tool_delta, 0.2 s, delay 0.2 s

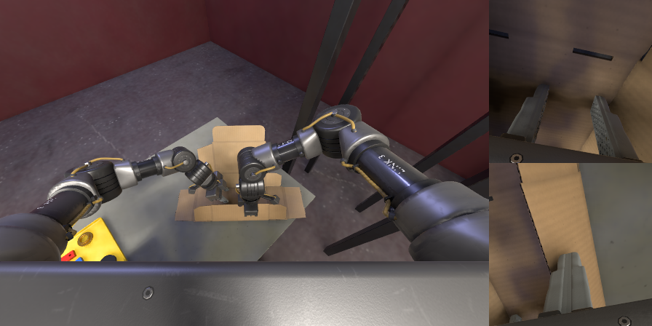R 21 706 257, 0 100 0, 2 0 -100, 0. L -84 748 336, 38 92 0, -1 0 100, 45. Base. Head 0 56. Camera 765, 0 83 56, 100 0 0

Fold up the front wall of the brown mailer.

R501498503500500500500 L507499513500501501501 B500500500
